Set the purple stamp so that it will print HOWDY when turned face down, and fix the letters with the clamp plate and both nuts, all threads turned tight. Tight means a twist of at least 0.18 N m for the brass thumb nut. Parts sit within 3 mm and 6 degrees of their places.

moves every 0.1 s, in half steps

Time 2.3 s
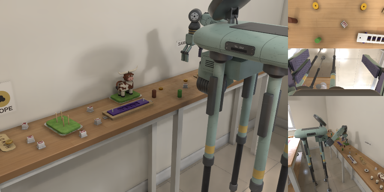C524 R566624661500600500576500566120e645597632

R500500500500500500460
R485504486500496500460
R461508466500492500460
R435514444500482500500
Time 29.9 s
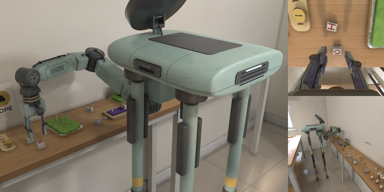C524 R386660513500600500576500565046e437604588

R506548505
R505546504
R502532501500500500474
R500518500
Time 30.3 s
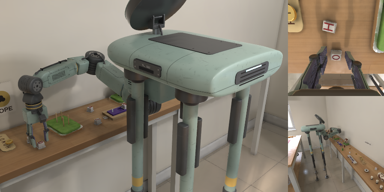C524 R387669514500600500576500565044e436608590

R500510500
hold
hold
hold
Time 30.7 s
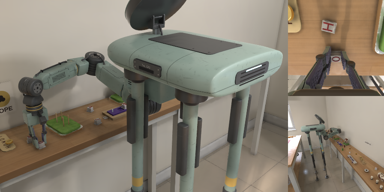C524 R387670514500600500576500566024e436609590

R502466501500504500500e508476499
R509432504500510500494e519460502
R538416519500520500500e541452516
R568430536500528500500e565458534
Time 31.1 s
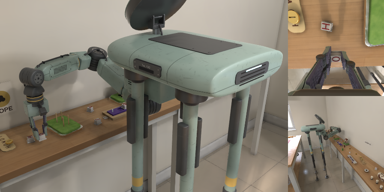C524 R391658516499600500580501559024e441602591

R589458555500534500500e578496556
R604484568500540497500e589522567
R605498577500542497500
R604502581500544497500
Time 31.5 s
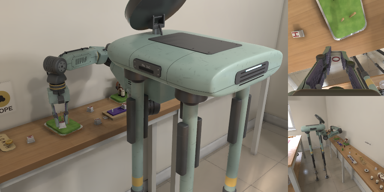C524 R411653529498600499594502535024e461603605

R603502583500542497500
R602502584500542497500e659500535
R601502586501542496500
R601500589502544497500
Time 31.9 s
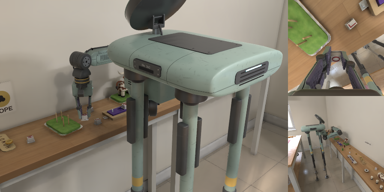C524 R433653547499600500600501504024e494605613

R599500587501542498500
R599502585500542497500
R599502585500542497500
R593500583501540498500e665516431
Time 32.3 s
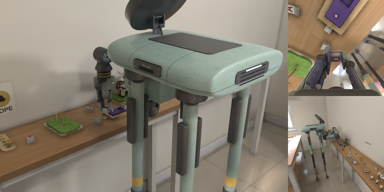C524 R454653566499600499596501473024e530615610

R592500587501542498500e673474393
R592500594501542498500e653458373
R583500600501540498500e611472389
R572500607501540498500e572496421
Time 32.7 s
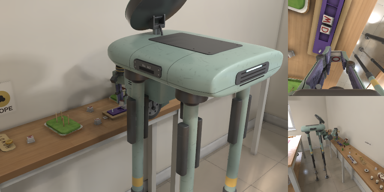C524 R473653585499600499584500446024e561610586

R559504612501540498500
R539512607503534500500
R523524580503524500500
R512534547503514500500
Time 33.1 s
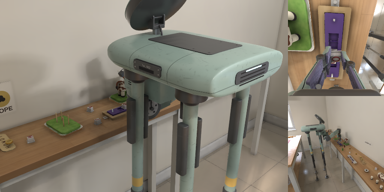C524 R482656607500600499568500427024e567613581

R504526521503508500500
hold
hold
hold
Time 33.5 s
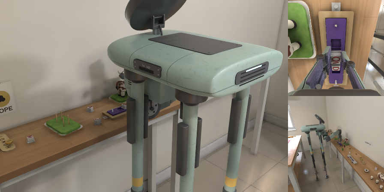C524 R483659609500600501565501424024e567615581

R497516500499502502500
R497530500499504502500
R498528499
R498520499
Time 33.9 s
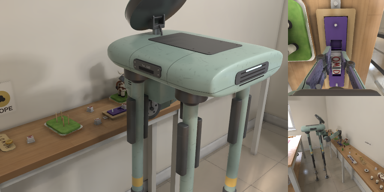C524 R482663609499600500564501423024e568617581

R500514500
R500512500
R500510500e501498498
R500510500
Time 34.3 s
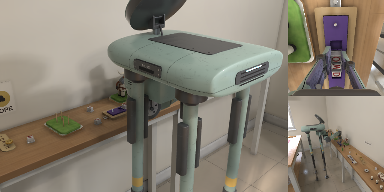C524 R482665609499600500564501423024e568618581

hold
hold
hold
R500500500500500500510
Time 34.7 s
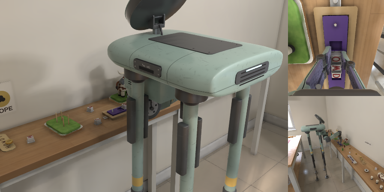C524 R482666609499600500564501423024e568618581

R500498500500500500508
hold
hold
hold
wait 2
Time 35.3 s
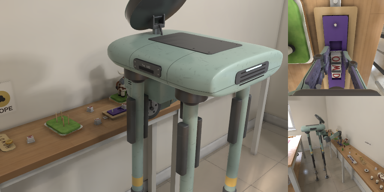C524 R482666609499600500564501423032e568618581

R500476500
R496448499500500500514
R482430487500496500500
R465424474500492500500
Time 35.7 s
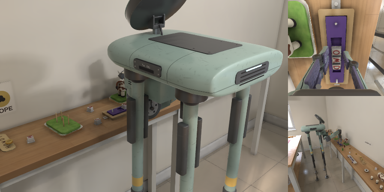C524 R481657608499600500565501424039e566613582

R438440453498484499500e455448534
R414460435498474499500e436450549
R403482427500468500500e422458557
R398492423500464500500
